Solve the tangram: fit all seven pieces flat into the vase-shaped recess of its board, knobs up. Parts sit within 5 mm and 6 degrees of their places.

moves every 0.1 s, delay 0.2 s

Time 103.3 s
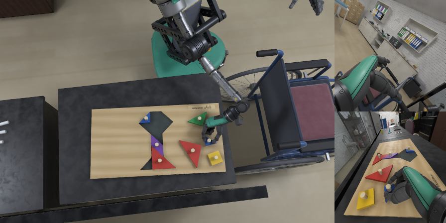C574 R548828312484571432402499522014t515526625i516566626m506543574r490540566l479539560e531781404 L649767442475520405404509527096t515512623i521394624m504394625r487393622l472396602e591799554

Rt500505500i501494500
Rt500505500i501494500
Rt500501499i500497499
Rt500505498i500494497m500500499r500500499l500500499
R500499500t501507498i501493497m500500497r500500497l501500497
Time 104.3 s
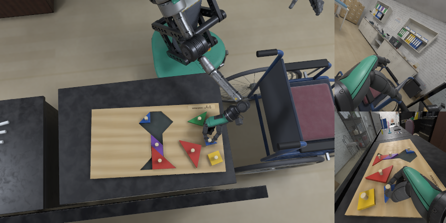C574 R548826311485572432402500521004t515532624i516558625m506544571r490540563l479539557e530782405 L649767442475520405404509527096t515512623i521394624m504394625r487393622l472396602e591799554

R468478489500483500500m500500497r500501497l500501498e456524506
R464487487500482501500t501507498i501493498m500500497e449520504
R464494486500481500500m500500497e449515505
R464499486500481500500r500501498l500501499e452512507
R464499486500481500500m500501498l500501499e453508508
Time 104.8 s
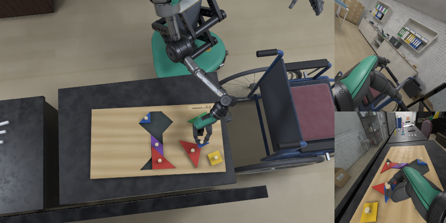C574 R535815306501572431400500498004t515532624i516557625m506544567r490541559l479540553e511793408 L649766443475520405404509527096t515512623i521394624m504394625r487393622l472396602e591799554

R464500486500481500500t501505499i501495499m500501499r499501499
R464499486500481500500t501504499i500496499m500500501r500501501l500500501
R464500486500481500500m500499503r500500502
R464500485500481500500t501505499i501494498
R464500485500481500500t501504499i501495498l501500501e458489503
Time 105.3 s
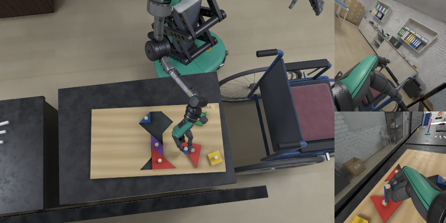C574 R517815299525572435406500465004t515532624i516558626m506545564r490542558l478541552e488797411 L649767443475520405404509527096t515512623i521394624m504394625r487393622l472396602e591799554

R463500485500481500500t500505499i501495498e458484501
R463501485500481500500t500506498i500494498e461481499
R464501485500481500500t500507498i501493498m500500499e464477496
R464502485501481500500t501508498i501492498m500501498r500501499l500500499
R464502485501481500500t501508498m500500497r500501498l500501498
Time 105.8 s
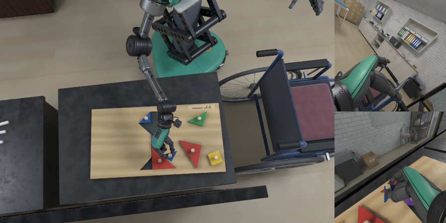C574 R500815291545572447424500435004t516532624i516557625m506544567r490541559l479541554e467791412 L649766443475520405404509527096t515512623i521394624m504394625r487393622l472396602e591799554

R466508486501482499500m500500497
R467516487501484499500i501491497m500500498r499501498l500501498
R471521488500487500500r499501498
R478521490500490500500
R488517495500494500500
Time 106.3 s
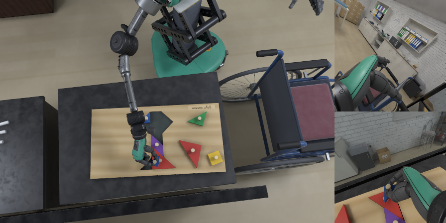C574 R483818284560572465449501414003t516532624i516557626m506544564r490543557l478542552e454776406 L649766443475520405404509527096t515512623i521394624m504394625r487393622l472396602e591799554

R496511498
R500505500500499501500t500507499i501493498
Rt500504499i501496498r500500501l500499501
Rm500500502r500499502l501499502
R500500500m500500503r500499503
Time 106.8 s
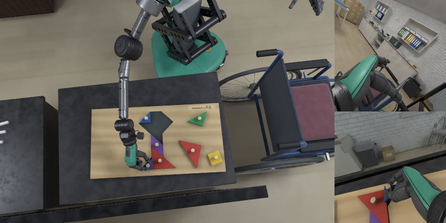C574 R477825282563572471458501409004t516532624i516557626m506545564r490543556l478542551e460775401 L649767442475520405404509527096t515512623i521394624m504394625r487393622l472396602e591799554

Ri500496499l501499502
hold
R499500501500497500500m500499502r500499501l500499501
R498501501500494499500
R498501501500492499500
